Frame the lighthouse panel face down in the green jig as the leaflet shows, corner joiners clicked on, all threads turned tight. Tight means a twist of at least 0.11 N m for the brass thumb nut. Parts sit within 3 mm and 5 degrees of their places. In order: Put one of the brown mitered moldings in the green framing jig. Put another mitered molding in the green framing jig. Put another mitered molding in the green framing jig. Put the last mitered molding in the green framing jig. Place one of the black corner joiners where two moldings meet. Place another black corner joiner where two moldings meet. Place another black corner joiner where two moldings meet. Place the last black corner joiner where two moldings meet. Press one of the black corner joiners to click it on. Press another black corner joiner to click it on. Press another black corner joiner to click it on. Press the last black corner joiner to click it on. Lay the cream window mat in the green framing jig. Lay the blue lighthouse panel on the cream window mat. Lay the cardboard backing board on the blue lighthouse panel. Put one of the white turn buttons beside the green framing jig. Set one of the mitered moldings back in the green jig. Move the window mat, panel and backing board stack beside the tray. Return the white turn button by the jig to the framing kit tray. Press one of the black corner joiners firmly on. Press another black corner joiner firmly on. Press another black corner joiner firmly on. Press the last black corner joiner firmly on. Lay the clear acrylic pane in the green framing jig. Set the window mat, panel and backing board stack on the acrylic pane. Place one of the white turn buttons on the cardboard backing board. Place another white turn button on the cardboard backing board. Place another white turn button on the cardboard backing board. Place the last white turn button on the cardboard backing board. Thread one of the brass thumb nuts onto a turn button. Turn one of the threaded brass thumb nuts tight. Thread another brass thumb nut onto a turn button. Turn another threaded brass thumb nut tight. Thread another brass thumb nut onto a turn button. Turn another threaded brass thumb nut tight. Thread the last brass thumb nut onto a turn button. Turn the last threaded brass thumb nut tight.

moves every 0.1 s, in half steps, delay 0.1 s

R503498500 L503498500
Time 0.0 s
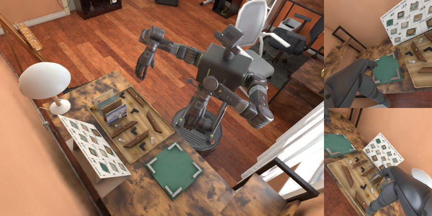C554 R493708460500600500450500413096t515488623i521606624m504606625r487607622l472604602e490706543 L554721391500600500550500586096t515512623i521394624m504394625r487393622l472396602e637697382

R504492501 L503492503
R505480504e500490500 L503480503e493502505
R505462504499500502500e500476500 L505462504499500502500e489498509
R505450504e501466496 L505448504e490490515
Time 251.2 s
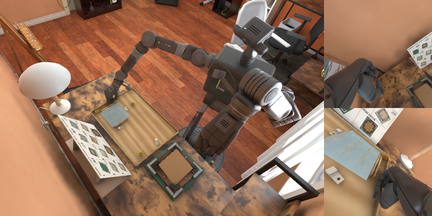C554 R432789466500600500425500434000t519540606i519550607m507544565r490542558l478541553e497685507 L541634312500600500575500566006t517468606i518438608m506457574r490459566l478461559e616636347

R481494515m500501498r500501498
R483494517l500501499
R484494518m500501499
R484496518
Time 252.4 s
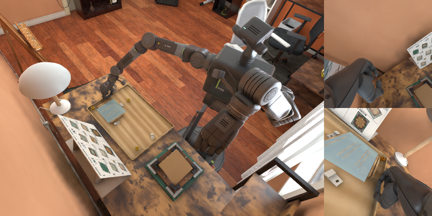C554 R424784473500600500425500434000t518540606i519550607m507545563r490543556l478542551e497685508 L540634312500600500575500566006t517468606i518438608m506457574r490459566l478461559e616636347

R504448498t500507497i501494497
R501464498
hold
Rt501507496
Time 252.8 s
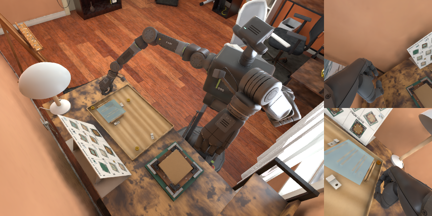C554 R424778472500600499425500434000t518540606i519550608m507545563r490543556l478542551e498680509 L541634312500600500575500566006t517468606i518438608m506457574r490459566l478461559e616636347

hold
Rt501505498i501496498m500501498r500501498l500500499
Rt500501499i500499499m500499500r500501500l501500500
Rm500499502r500499502l501499502
R504496498m500499504r500498504
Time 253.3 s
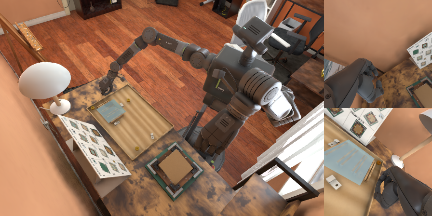C554 R424778472500600499425500434000t518540606i519551608m507545563r490543556l478542551e498680509 L540634312500600500575500566006t517468606i518438608m506457574r490459566l478461559e616636347

Rm500500504l501499502
R503496500i501499499m500500503r500499502l501499502
hold
Rr500500501
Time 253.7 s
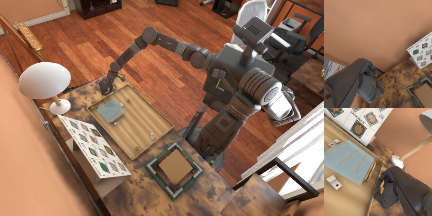C554 R425778472500600499425500434000t518540606i520551608m507544567r490541559l479540554e498680509 L540634312500600500575500566006t517468606i518438608m506457574r490459566l478461559e616636347

hold
R504506498
R508522499i500498499m500500501
R510534498
R508536499
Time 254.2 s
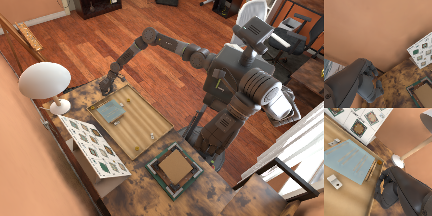C554 R425781472500600499425500434000t518540606i520551608m507544568r490541560l479540554e498682508 L541634312500600500575500566006t517468606i518438608m506457574r490459566l478461559e616636347

R504532498
R503528500
R500520503
R498512506
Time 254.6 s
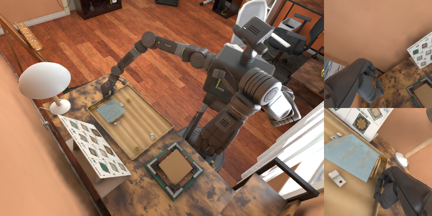C554 R426788472500600499425500434000t518540606i520551608m507544568r490541560l479540554e497688507 L540634312500600500575500566006t517468606i518438608m506457574r490459566l478461559e616636347

R492502509
R491500511
R489496512
R490496515
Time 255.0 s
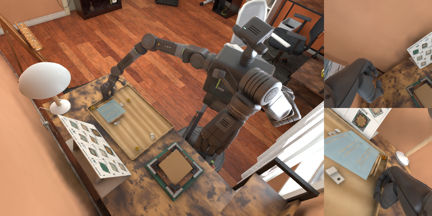C554 R424789473500600499425500434000t519540606i520551608m507544568r490541560l479540554e497690507 L541634312500600500575500566006t517468606i518438608m506457574r490459566l478461559e616636347

R494494510t499504498i500496498
R504492498t500507496i501493496m500500498r500501499l500500499
R508480494m500500497r500501497l500501498
R509464492m500500497
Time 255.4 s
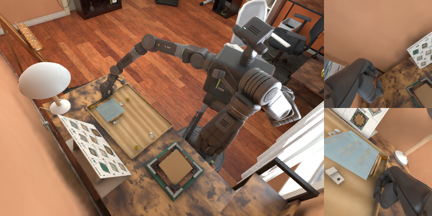C554 R423788474500600499425500434000t518540606i521550607m507544567r490542560l479540554e497689507 L540634312500600500575500566006t517468606i518438608m506457574r490459566l478461559e616636347

R507450495m500500497r500501497l500501498
R505444497t500507497m500501498
R503454500m500501498
Rl500500499
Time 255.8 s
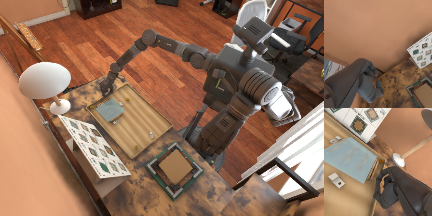C554 R424779474500600500425499434000t518540606i522550607m507545564r490543556l478542552e498680509 L541634312500600500575500566006t517468606i518438608m506457574r490459566l478461559e616636347

R503492500
hold
Rt500501499i498499499m500500499r499501499l500501499
Rm500499500r499500500l500501500
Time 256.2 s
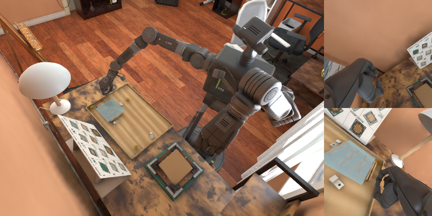C554 R424778474500600499425500434000t518540606i522550608m507545563r490543556l478542551e498679509 L540634312500600500575500566006t517468606i518438608m506457574r490459566l478461559e616636347

Rt500497504i498505506m500498506l500500501
Rt500485514i498524517m499496524r500499502
Rt498463519i499541518m498519552r500498504l501498502
Rt496455511i504546507m499554553r501497505l502497504
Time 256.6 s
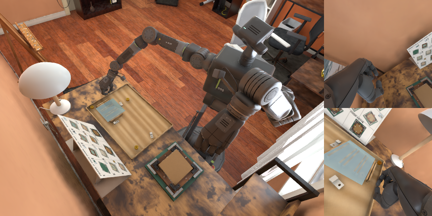C554 R424778474500600499425500434009t518530617i518567622m506540580r490542557l478542551e498679509 L540634312500600500575500566006t517468606i518438608m506457574r490459566l478461559e616636347

Rt499469503i506529499m501557534r500499505l501497505
Rt500484498m502537509r500500503l500499506
Rt500493498i502503499m501518500r500500502l500501503
Rm500509499r500500502l500501503
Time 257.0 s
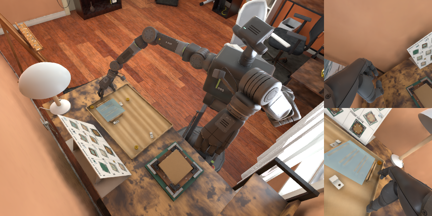C554 R424778474500600499425500434096t516490624i523604625m506599626r490541563l478539558e498679509 L540634312500600500575500566006t517468606i518438608m506457574r490459566l478461559e616636347

Rr500500502
Rr500500502
Rm500501500r500500502
hold
hold
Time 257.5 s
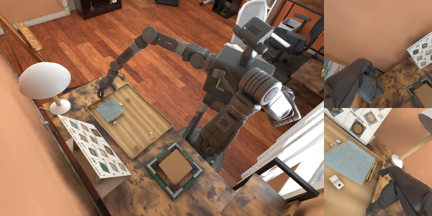C554 R424778474500600499425500434096t515487623i524604625m506606625r490541566l478539560e498679509 L540634312500600500575500566006t517468606i518438608m506457574r490459566l478461559e616636347

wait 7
R505462494501502498500
R508432491
R505438494e509460511
R507474498e506496511
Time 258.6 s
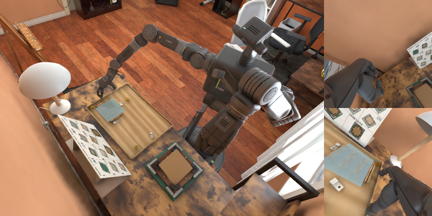C554 R424771473500600500424500435096t515487623i524604625m506606625r490541566l478539560e498674509 L540634312500600500575500566006t517468606i518438608m506457574r490459566l478461559e616636347

R503496500500500500500e506514511
Re505512507
R501498498
Re503508505
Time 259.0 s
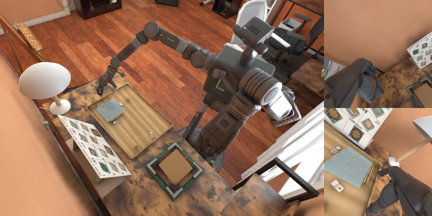C554 R425769473500600500424500435096t515487623i524604625m506606625r490541566l478539560e500673511 L540634312500600500575500566006t517468606i518438608m506457574r490459566l478461559e616636347

hold
Re502514507
hold
Re502514507
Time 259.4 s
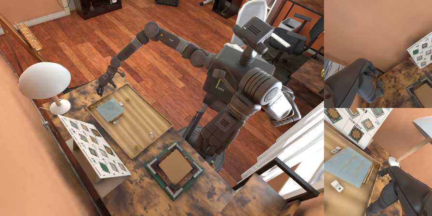C554 R425769473501600500424501435096t515487623i524604625m506606625r490541566l478539560e501674513 L541634312500600500575500566006t517468606i518438608m506457574r490459566l478461559e616636347

R511498491503504497500t500511502i500495501m500494500
R525492469504512495500t500517502i500489501m500489500
R539490455507516492500t500516501i500490500m500488500
R546490444508518491500t500511500m500488500
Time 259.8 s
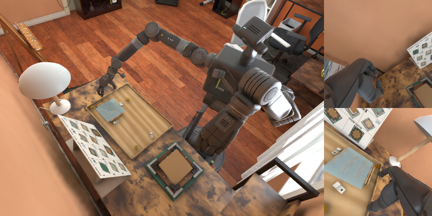C554 R428768469503600502421504439080t515501625i523594627m506598625r490541566l478539560e501673513 L540634312500600500575500566006t517468606i518438608m506457574r490459566l478461559e616636347

R550492437509520489500t500511500i500494499m500488500
R552494431509524489500t500513500i500490500m500488500
R557496425511528488500t500513500i500489500m500488500
R564498418510530485500t500510500i500489500m500488500
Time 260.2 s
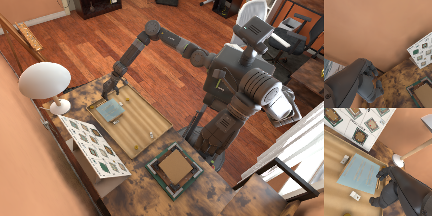C554 R437767459510599507415512449057t515513625i523586626m506584625r490541566l478539560e500673512 L541634312500600500575500566006t517468606i518438608m506457574r490459566l478461559e616636347

R569498412510532485500t500503500i500489500m500489500
R572498409510534482500t500502500i500495500m500495500
R573498410510534482500t500503500i500494500m500497500
R573498410509532481500t500504499i500497499m500498499r500500499l501500499
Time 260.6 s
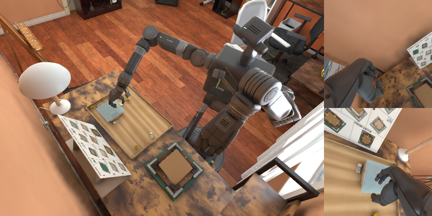C554 R450767442522597510408524470035t515522625i523573626m506571625r490541566l478539560e497681507 L540634312500600500575500566006t517468606i518438608m506457574r490459566l478461559e616636347

R575498411507532480500t500501500i500497500m500499500r500499500l501500500
R572498411506532478500t501500500
R573498413504532480500e482556426
R572500414504532480500e485548423
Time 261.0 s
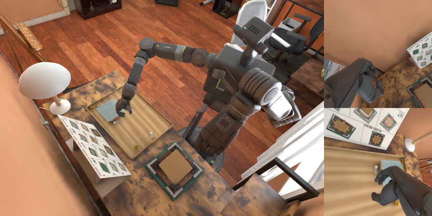C554 R465767424537592508408538493031t515524624i523570626m506570625r490540566l479539560e493694496 L540634312500600500575500566006t517468606i518438608m506457574r490459566l478461559e616636347

R573500413504532480500r500501500
R573500413503532479500t499500500
R573498413500532479500
R575498414499534480500
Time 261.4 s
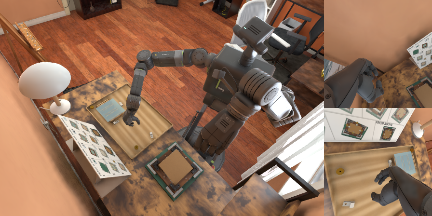C554 R481767403552585499416552517031t515524624i523570626m506570625r490540566l479539560e491706476 L540634312500600500575500566006t517468606i518438608m506457574r490459566l478461559e616636347

R575500414499534480500
R575500414497532479500
R575498414494532479500
R574498416494532479500e516528437
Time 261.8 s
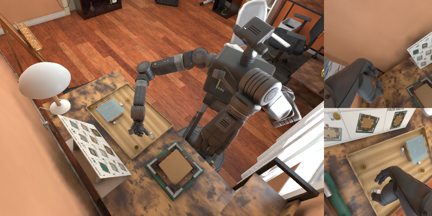C554 R496767385562577484430563534031t515524624i523570626m506570625r490540566l479539560e493714461 L540634312500600500575500566006t517468606i518438608m506457574r490459566l478461559e616636347

R575500417493532481500e519526439
R575500414493532481500
R573500420492532482500
R565500429492528485500
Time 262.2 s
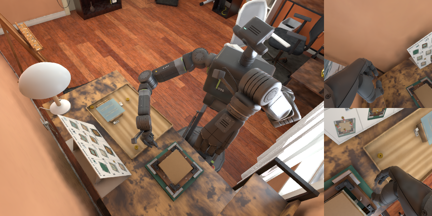C554 R509767370566569469446572543031t515524624i523570626m506570625r490540566l479539560e496718452 L540634312500600500575500566006t517468606i518438608m506457574r490459566l478461559e616636347

R549498447494520489500
R525496474495510493500
R508496494
R502498501
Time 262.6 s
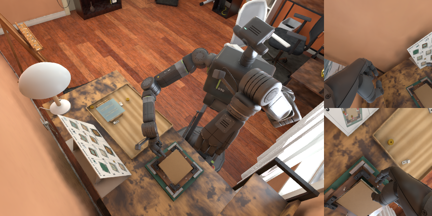C554 R519767358566561457459578547031t515524624i523570626m506570625r490540566l479539560e500723446 L540634312500600500575500566006t517468606i518438608m506457574r490459566l478461559e615636347

hold
hold
hold
R508506497
R514514491496500499500
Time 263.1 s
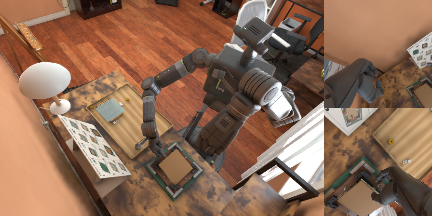C554 R519767358566561456459578547031t515524624i523570626m506570625r490540566l479539560e500723446 L540634312500600500575500566006t517468606i518438608m506457574r490459566l478461559e615636347

R516520488
R516518488497500497500
R516510488
R517502486
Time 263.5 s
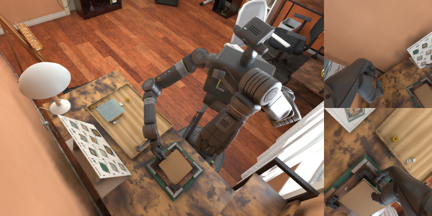C554 R521771356567559455460580545031t515524624i523570626m506570625r490540566l479539560e502725444 L540634312500600500575500566006t517468606i518438608m506457574r490459566l478461559e615636347

R516498488
R520498483497500497500m501499500
R524498481494500495500m501497500
R527498478489500491500m501496500
